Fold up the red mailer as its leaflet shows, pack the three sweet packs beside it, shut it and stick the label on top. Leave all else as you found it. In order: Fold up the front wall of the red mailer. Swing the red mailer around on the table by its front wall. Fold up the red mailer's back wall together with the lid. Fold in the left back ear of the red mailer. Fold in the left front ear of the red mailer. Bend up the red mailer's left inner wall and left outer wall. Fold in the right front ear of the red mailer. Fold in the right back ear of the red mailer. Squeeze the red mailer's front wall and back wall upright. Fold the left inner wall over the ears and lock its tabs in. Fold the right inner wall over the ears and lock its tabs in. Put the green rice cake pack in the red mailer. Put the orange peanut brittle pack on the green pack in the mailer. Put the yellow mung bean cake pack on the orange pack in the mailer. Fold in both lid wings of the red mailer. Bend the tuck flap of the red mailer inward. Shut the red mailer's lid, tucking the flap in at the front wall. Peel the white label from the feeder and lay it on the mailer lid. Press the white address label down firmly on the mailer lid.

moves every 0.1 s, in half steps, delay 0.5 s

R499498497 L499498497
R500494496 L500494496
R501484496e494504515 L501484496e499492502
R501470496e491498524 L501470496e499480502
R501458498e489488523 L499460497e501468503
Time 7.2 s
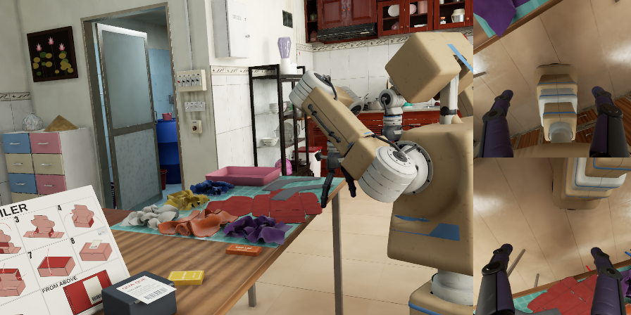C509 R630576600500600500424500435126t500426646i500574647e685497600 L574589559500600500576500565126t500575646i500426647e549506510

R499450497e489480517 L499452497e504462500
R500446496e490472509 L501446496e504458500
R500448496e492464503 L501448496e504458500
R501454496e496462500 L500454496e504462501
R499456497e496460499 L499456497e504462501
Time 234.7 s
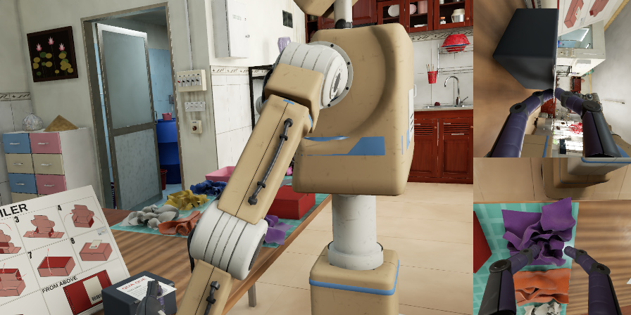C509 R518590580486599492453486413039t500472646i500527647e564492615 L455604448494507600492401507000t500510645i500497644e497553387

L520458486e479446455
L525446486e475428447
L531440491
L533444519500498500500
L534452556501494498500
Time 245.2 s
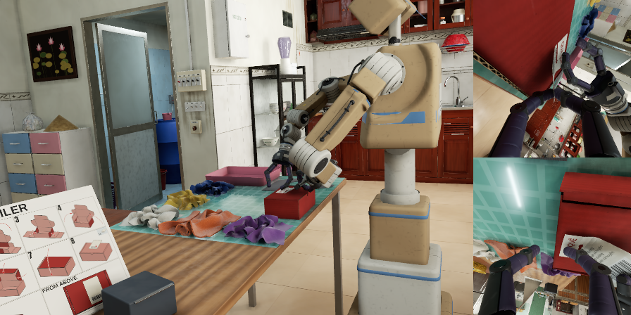C509 R534600660465585460589516457038t500472646i500526645e602508703 L558596646478541589448418525000t500509645i500497644e550551535

Ri500504504 L502496501t500501500i500499500
L500494500t500503500i500497500
Ri500505504 L499492502t500504500i500495500
L499492502
L499492502t500501500
Ri500506503 L500492500i500498500
L503494499
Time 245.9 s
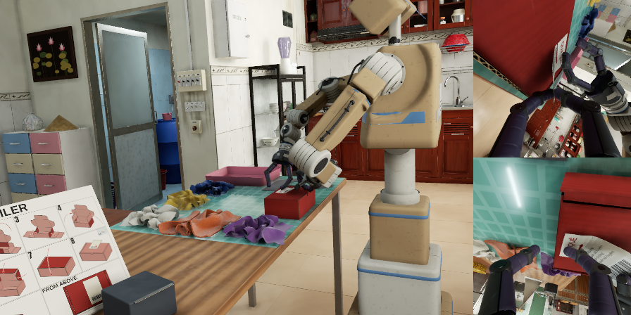C509 R533599660466585460589516457038t500472646i500527646e602508703 L558596646478541589448418525000t500511646i500497644e550550535

Ri500507503 L507494498i500499500
L508494497
L510492495
L513492494i500502499
Ri500507503 L517490494i500503498
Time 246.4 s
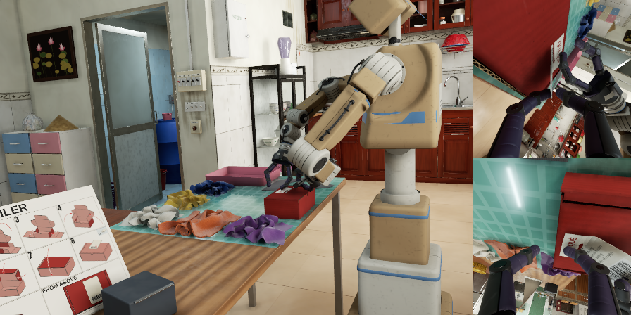C509 R533599660466585460589516457038t500472646i500526646e602508703 L557595646478540589448418525005t500514645i500492644e549550535

R504514500 L520490493i500504498
L523488490i500505497
L526486489i500506496
L521488491i500507496
Ri500505503 Li500506496
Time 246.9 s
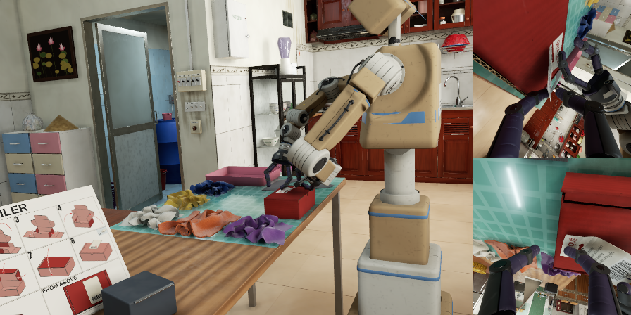C509 R533599660466585460589516457039t500472646i500528646e602508703 L558594645478541589448418525008t500513645i500488646e549550534

hold
hold
Li500500501
hold
L502498501i500499502
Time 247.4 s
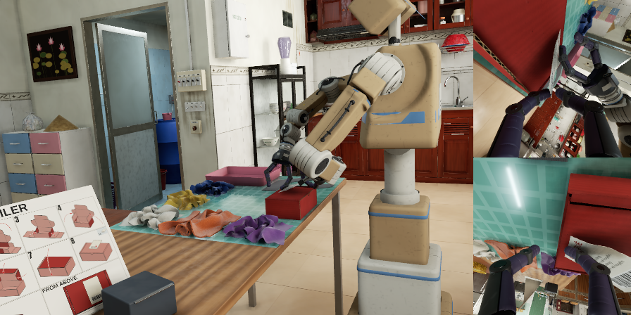C509 R533599660466585460589516457039t500472646i500527647e602508703 L562592644478540589448418525003t500513645i500494643e550551533

Ri500507503 L501500503i500499501
Li500498501
hold
Li500498501
Ri500508502
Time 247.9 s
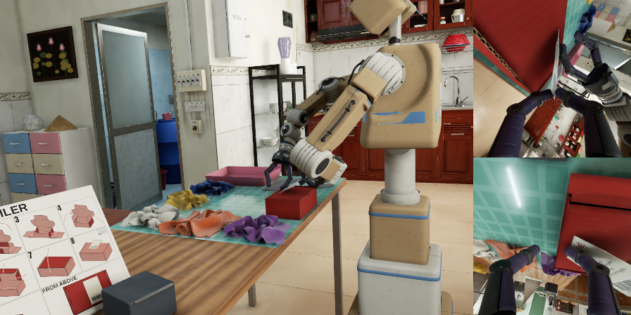C509 R533599660465585460589516457039t500472646i500527647e602508703 L562592644478541589448418525002t500513645i500495643e550551533

L500498500
L497500501i500499500
Ri500508503 L495500502
L492502503
L492502503
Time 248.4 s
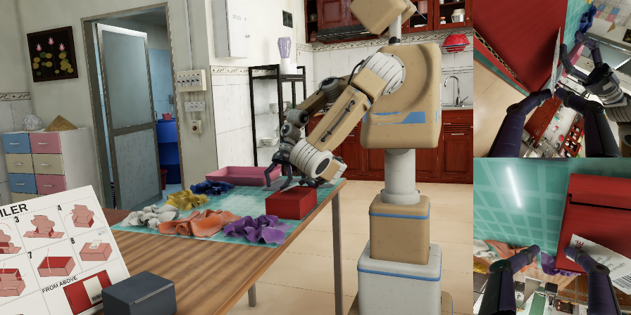C509 R533599660465585460589516457039t500472646i500527647e602508703 L562592644478541589448418525004t500513645i500493644e550551534

hold
hold
Lt500498501i500495502
Lt500496501
Li500496502
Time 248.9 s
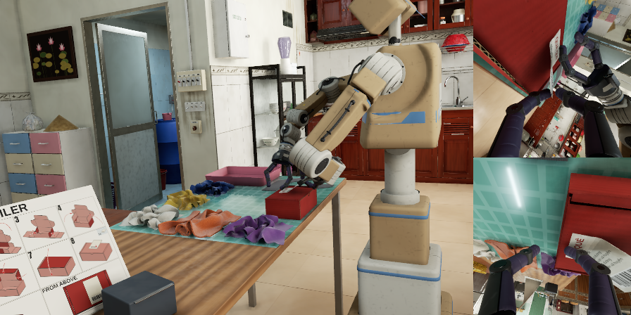C509 R533599660465585460589516457040t500472646i500528646e602508703 L561593645478541589448418525005t500513645i500492645e550551534

Lt500495500
Ri500509503
Lt500497498i500504499
Lt500494496i500510496
Lt500490494i500516492
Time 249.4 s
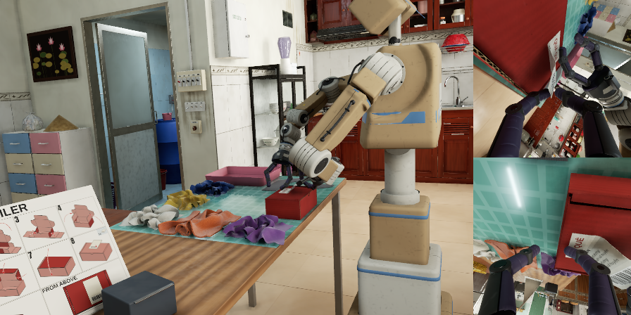C509 R533599660465585460589516457039t500472646i500528646e602508703 L560593645478541589448418525005t500511646i500489646e550551534

Lt500490495i500515493
hold
R504514501504500501500
R504512501
R504504501
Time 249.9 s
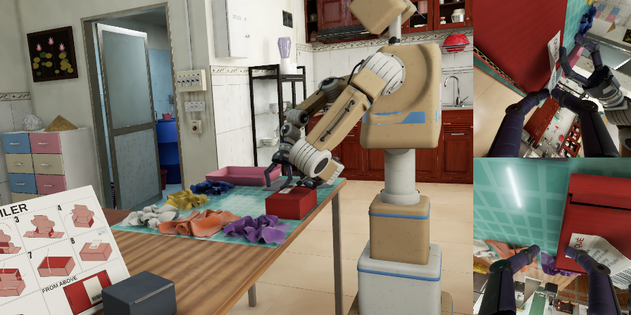C509 R533599660465585460589516457040t500472646i500528646e602508703 L560593645478540589448418525000t500506644i500491645e550551534

R504494500
R510484495502502501500i500508503 L503502499500502500500
R517476489502504501500 L503510497500504500500
R516480491i500498499 L503512497500504500500
R512490496i500493497 L501514498500504500500
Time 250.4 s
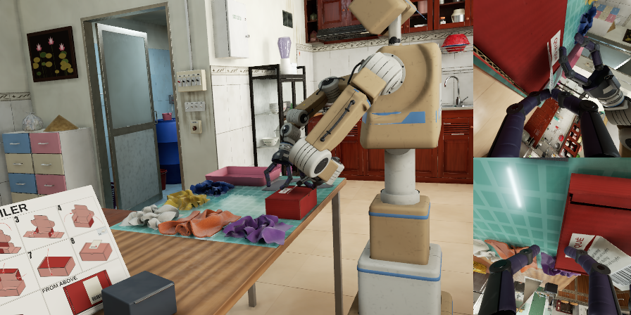C509 R533599660465585460589516457040t500472646i500528646e602508703 L560593645478540589448418525000t500505644i500493644e550551534

R505494498
Ri500496498 L500502500
hold
Ri500499500 Lt500493497i500512494
Lt500497499i500507497
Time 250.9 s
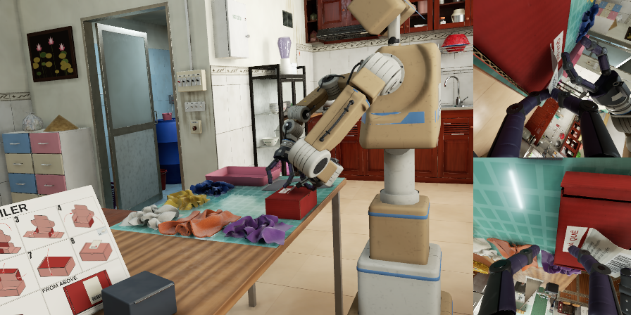C509 R536596659464585462588517456046t500472646i500534649e603505706 L560595645480540589449418526000t500505644i500492645e550551534

L503498499i500506498
R503498499 L503498499
hold
hold
R501506498500498500500 L503498499
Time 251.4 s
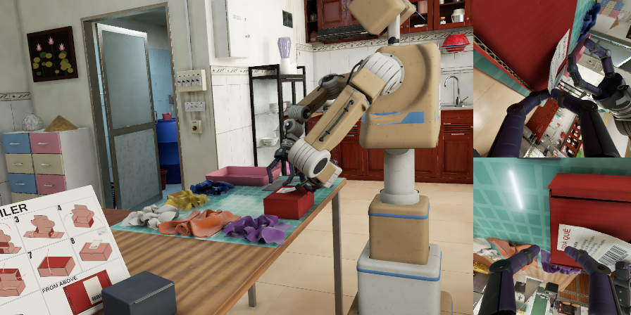C509 R536596659464585462588517456040t500472646i500528647e603504706 L560596645481540589449418526000t500505644i500493645e550551534

R501514498500496500500
R501518496499496502500 L503498499
R503518499
R502514501
R502514501 Li500505498
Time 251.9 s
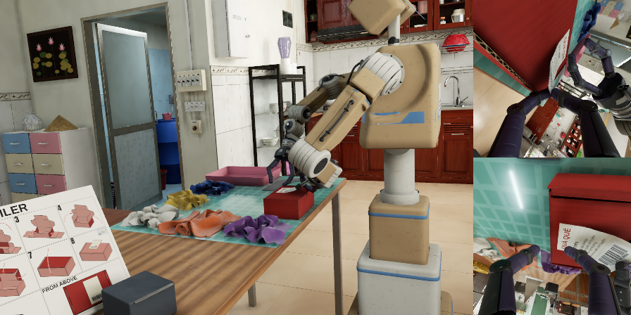C509 R536596659464585462588517456040t500472646i500528647e603505705 L560596645481540589449418526000t500505645i500492645e550551534

Lt500499499i500502499
L502496501t500501500i500499500
L500494500t500503500i500497500
Ri500502502 L497492501t500505500i500495500
Ri500502503 L497492501t500514501i500485501
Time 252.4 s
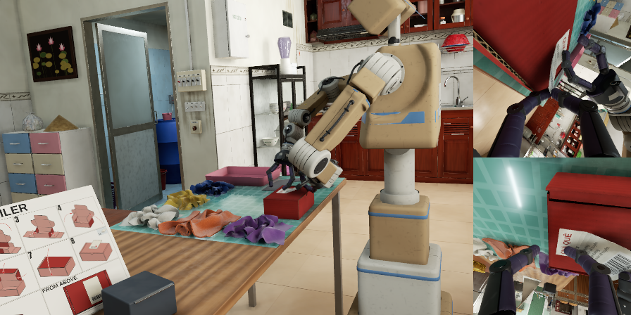C509 R536599658465585460589517458039t500472646i500527646e603508704 L560596645481540589449418526000t500505645i500492645e550551534

L497492501t500513501i500483501
L499492502t500510501i500484501
Ri500503503 Li500488500
L502494501t500502500
Ri500503503
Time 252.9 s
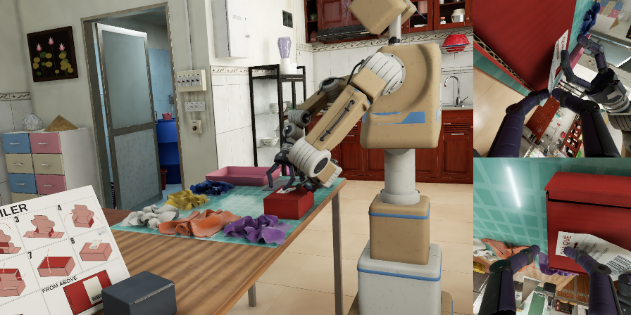C509 R536600658465585460589516458039t500472646i500527645e603508704 L560595645481540590449418526002t500508645i500490645e549550534

Li500498500
Li500501500
Ri500504503 Li500502500
Li500503500
Li500506500
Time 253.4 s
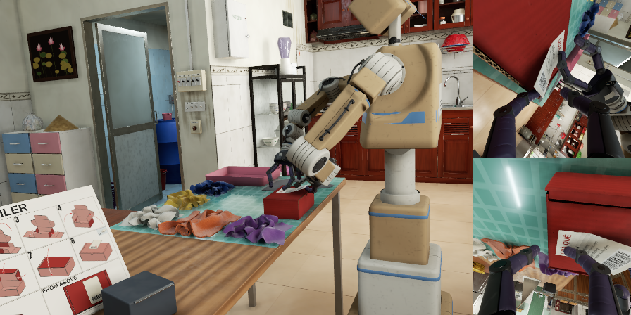C509 R536600658466585460589516458039t500472646i500527646e603508704 L559594645481541589449418526033t500522646i500471646e549550534

Ri500504503 Li500506500
Ri500505503
hold
L503498497
Ri500505503 L508496497
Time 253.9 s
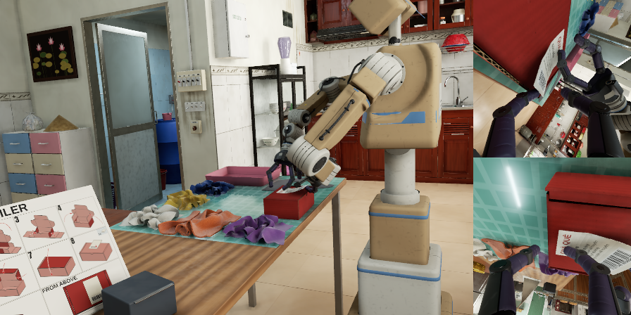C509 R536599658465585460589516458039t500472646i500527646e603508704 L559594645481540589449418526033t500522646i500472646e549550534

L510496495
Ri500506503 L513496494
L514496492
L516494491
L519492490
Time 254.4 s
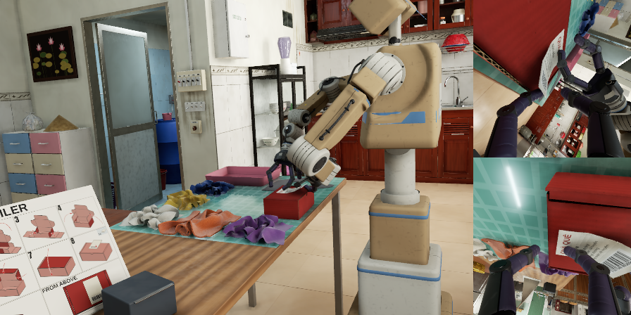C509 R536599658466585460589516458039t500472646i500527646e603508704 L560594645481540589449418526028t500522646i500478646e549550533

L518492492
Ri500506503 L512494496
Ri500507503 L505498498
hold
hold
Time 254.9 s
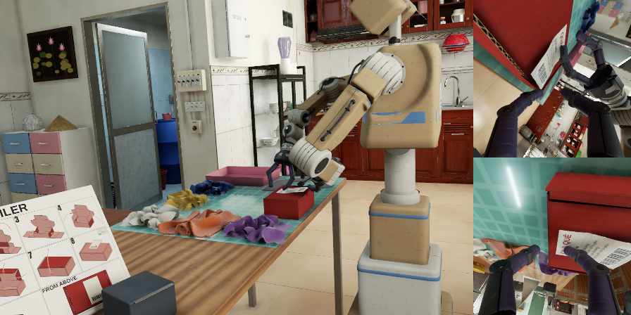C509 R535599658466585460589516458039t500472646i500527646e603508704 L563593643481541589449418526028t500522646i500478646e550551532

R502504501 L498482478499498497500
R504494500504500501500 L491466456496496494500t500507500i500493500e480476462
R513486494e500484504 L480456434496496494500t500519500i500482500e473460442
R526482489e505480510 L469454421498496495500t500522500i500478500e472448423
R540486481i500499499 L457458417i500483500e475436415
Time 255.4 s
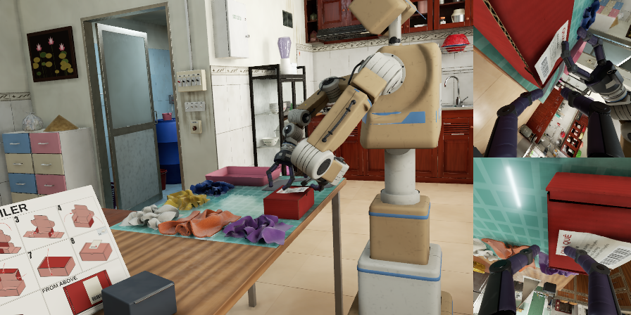C509 R535599658465585460589516458039t500472646i500527647e603508704 L565593642481540589449418526028t500522646i500478646e551551532

R549498478i500495497 L449464416e481426411
R534510485 L445466416e491420413
R513518494 L447468421e500418416
R504520500 L453472432
R504516501 L466478450
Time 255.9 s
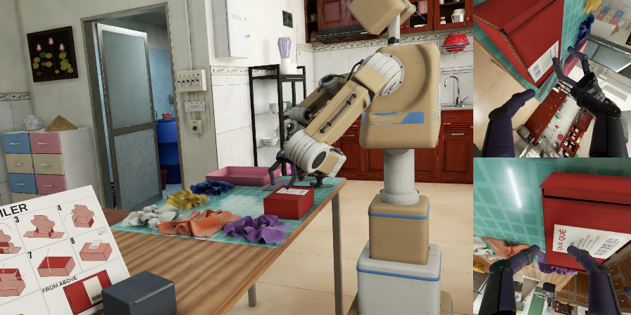C509 R539597657465585461589517458045t500472646i500533649e603505706 L559584627480544588444421527064t500541646i500461647e546544520

R504514501 L481486471
Ri500502502
Ri500503503
hold
Ri500504504
